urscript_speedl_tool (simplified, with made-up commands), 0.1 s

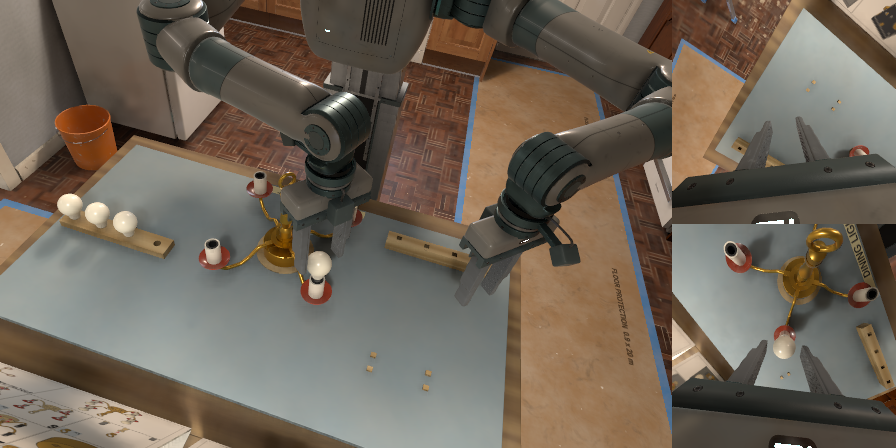R 34 592 473, 0 100 -1, 83 0 56, 62. L 289 587 418, 0 100 0, -89 0 -45, 44. Base. Camera 757, 8 73 68, 99 -10 0

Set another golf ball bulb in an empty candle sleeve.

right: speedl(in_tool([0.049, -0.040, -0.055, 0.00, 0.00, 0.00]), a=5)
right: rq_move(132)
left: speedl(in_tool([0.000, 0.000, 0.000, 0.00, 0.00, 0.00]), a=5)
left: rq_move(166)
set_base([0.000, 0.000, 0.00])
